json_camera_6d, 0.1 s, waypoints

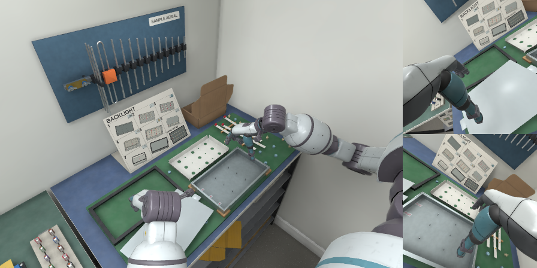R 171 68 1105, -1 76 65, -72 -46 52, 85, tips 21 -14 152, 22 129 153, 8 54 94. L -171 289 844, -1 75 66, 71 47 -52, 119, tips 21 14 152, 30 -130 154, 6 -130 154. Base. Camera 1783, 1 -76 -65
{"right": {"position": [0.171, 0.068, 1.105], "rotation": [-0.694, 0.462, -0.552, -0.720, -0.458, 0.521], "gripper": 0.085, "thumb": [0.021, -0.014, 0.152], "index": [0.022, 0.129, 0.153], "middle": [0.008, 0.054, 0.094]}, "left": {"position": [-0.171, 0.289, 0.844], "rotation": [0.703, -0.464, 0.540, 0.711, 0.468, -0.525], "gripper": 0.119, "thumb": [0.021, 0.014, 0.152], "index": [0.030, -0.130, 0.154], "middle": [0.006, -0.130, 0.154]}, "base": [0.000, 0.000, 0.000]}

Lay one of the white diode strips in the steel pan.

{"right": {"position": [0.173, 0.064, 1.114], "rotation": [-0.701, 0.463, -0.543, -0.713, -0.457, 0.531], "gripper": 0.072, "thumb": [0.021, -0.006, 0.153], "index": [0.022, 0.115, 0.154], "middle": [0.008, 0.055, 0.093]}, "left": {"position": [-0.171, 0.289, 0.844], "rotation": [0.707, -0.461, 0.536, 0.707, 0.476, -0.524], "gripper": 0.119, "thumb": [0.021, 0.013, 0.152], "index": [0.030, -0.130, 0.154], "middle": [0.006, -0.130, 0.154]}, "base": [0.000, 0.000, 0.000]}
